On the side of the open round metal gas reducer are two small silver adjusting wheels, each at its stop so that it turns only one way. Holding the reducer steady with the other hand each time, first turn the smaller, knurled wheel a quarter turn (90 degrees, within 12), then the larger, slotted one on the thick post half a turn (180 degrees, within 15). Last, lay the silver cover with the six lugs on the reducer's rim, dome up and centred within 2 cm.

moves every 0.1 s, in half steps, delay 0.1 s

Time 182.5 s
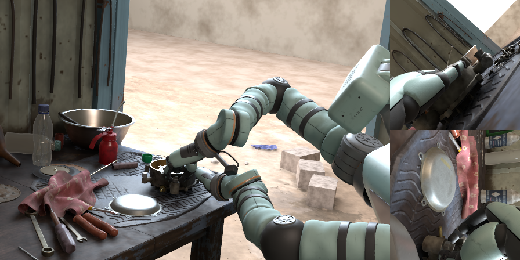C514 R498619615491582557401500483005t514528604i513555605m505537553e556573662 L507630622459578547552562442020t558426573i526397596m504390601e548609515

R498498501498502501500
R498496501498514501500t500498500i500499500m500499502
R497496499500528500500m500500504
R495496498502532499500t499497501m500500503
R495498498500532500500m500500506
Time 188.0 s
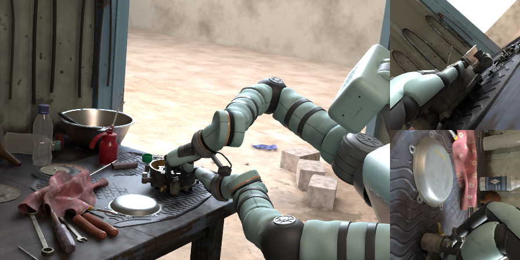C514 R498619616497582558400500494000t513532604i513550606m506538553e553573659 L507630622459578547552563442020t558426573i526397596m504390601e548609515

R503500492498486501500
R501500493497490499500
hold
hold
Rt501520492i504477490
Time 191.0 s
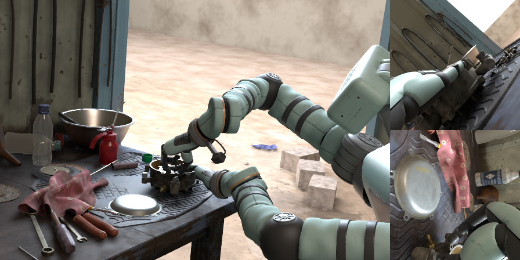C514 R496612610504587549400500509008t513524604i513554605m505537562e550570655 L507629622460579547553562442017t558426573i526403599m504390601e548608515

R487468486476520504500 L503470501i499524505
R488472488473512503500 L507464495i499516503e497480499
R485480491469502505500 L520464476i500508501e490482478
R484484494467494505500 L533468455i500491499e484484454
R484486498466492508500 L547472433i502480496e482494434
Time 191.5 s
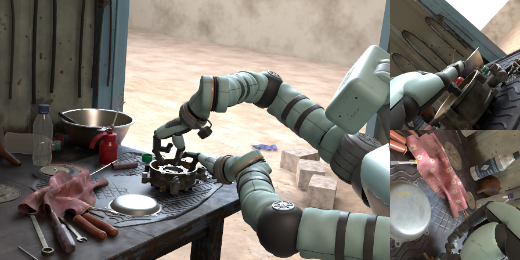C514 R491606606506597524402501520008t513524604i513554605m505537562e550568655 L509620620461581544553559439006t558426573i525425604m504390601e547602513

R484488498468492507500 L561476419i500477494e485508421
R486490497474492505500 L565480413i500481493e489522420
R490492498482494504500 L563480409e494518422
R496498500490498502500 L563484409e499510422
L564482411e502502425
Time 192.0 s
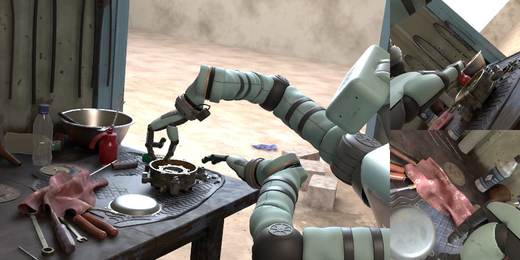C514 R487603606501600501401500514008t513524604i513554605m505537562e556571661 L525615597461581544553559439019t558426573i526399597m504390601e543604493

R504498498 L566482410i500499499e505500426
L563482414e506496430
L550486430e507494442
L537490449
L521492473
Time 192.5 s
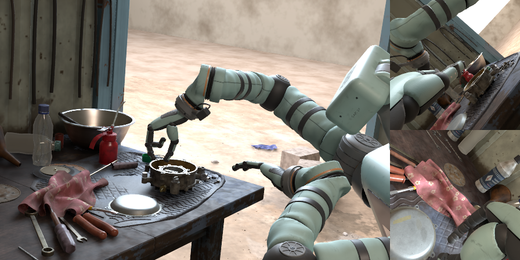C514 R487603605500600500401500514008t513524604i513554605m505537562e556571661 L539611577461581544553559439020t558426573i526398596m504390601e544603475

hold
L504498498
hold
hold
hold
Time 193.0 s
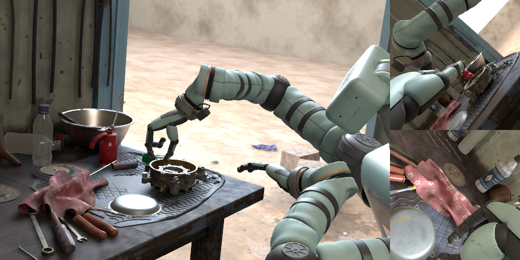C514 R487604606500600500401500514008t513524604i513554605m505537562e556571661 L542610574461581544553559439020t558426573i526398596m504390601e545603472

R503496497
R505494496
hold
hold
hold
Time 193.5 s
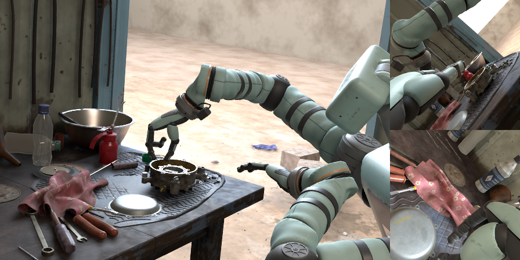C514 R488603605500600500401500514008t513524604i513554605m505537562e556571661 L542610574461581544553559439020t558426573i526398596m504390601e545603472

Rt500498501i500503501
Rt499490502i499512502
Rt500478502i500522501
Rt501473500i500529498
Rt501474497i501523497
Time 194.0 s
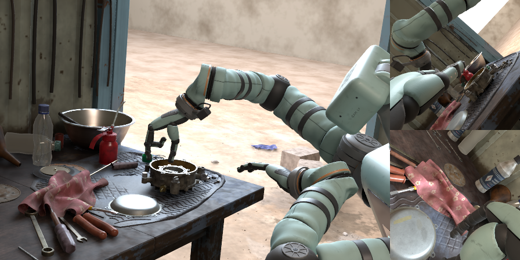C514 R488603605500600500401500514029t512511606i512570607m505537562e556571661 L542610574461581544553559439020t558426573i526398596m504390601e545603473

Rt500483497i500515497
hold
hold
R498502490t500503501i500499501
R495510483t500509500i500494502
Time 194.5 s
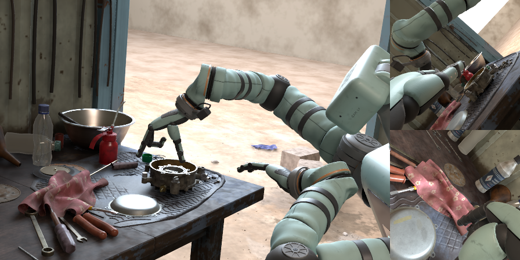C514 R487603605500600500401500514061t513490603i513589604m505537562e556571661 L542610574461581544553559439020t558426573i526398596m504390601e545603472

R489516474t500511496i500489497
R484520468t500512491i500487492
R482524464t500511487i500488488
R482524464t500511490i500490489
R482524464t501512493i501490493
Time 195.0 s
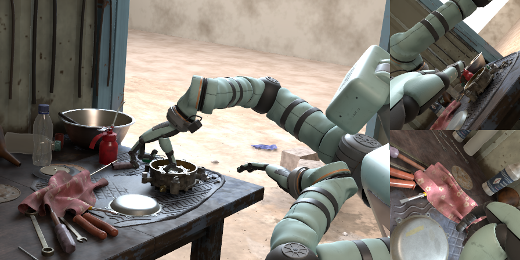C514 R483609597501600500401501514035t513507595i513572596m505537562e550572656 L542610574461581544553559439020t558426573i526398596m504390601e545603473

R484524463t501510497i501490497
R485522465t501506499i501491499
R483522466i500495500
R482524464i501495500
R483524466
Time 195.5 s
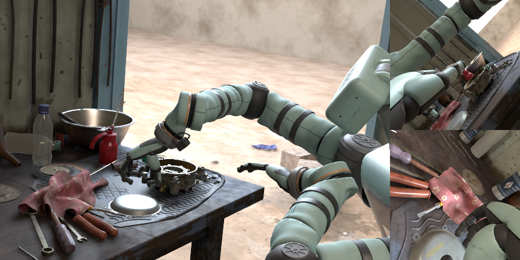C514 R477617588501600500401501514018t514518591i514559591m505537562e542575649 L542610574461581544553559439020t558426573i526398596m504390601e545603473

R488522473t500501500
R493522479t500504500i500499500
R497524488e492508491
R500522496t500502499i500497499
R502514499501498502500t500501500i500499500
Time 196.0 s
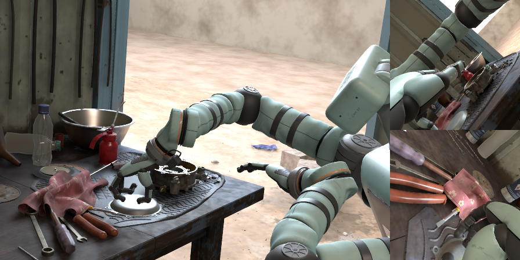C514 R474624582501600500401501514013t514521591i514557591m505537562e537577644 L542610574461581544553559439020t558426573i526398596m504390601e545603473

R502510499t500501499i500498499
R503504501500500500500t501505498i501495498m500500498
Rt501501500i500501500m500500501
Rt500500501m500500501 L502496499
Rm500500501
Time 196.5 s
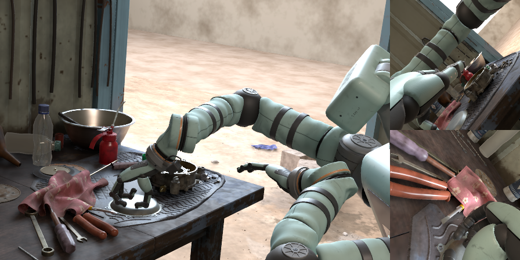C514 R474627583500600500401500513009t515524590i515554590m505537562e537578644 L542610574461581544553559439020t558426573i526398596m504390601e545603473

R502498499
R501502497
R503504497
R504508498
R502512499
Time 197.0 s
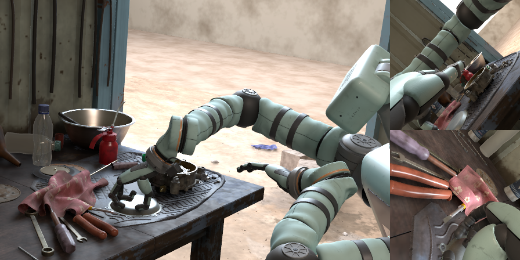C514 R474628582500600500401500513011t514523591i515556591m505537562e537579644 L542610574461581544553559439020t558426573i526398596m504390601e545603473

R502512499
R502510499
R504506498
R504504498
R502504499
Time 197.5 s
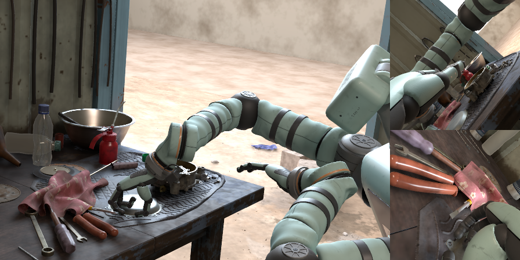C514 R474632583500600500401500513011t514523591i515556591m505537562e537580644 L542610574461581544553559439020t558426573i526398596m504390601e545603473

R502502499
hold
hold
Rt500505500i500496501
hold
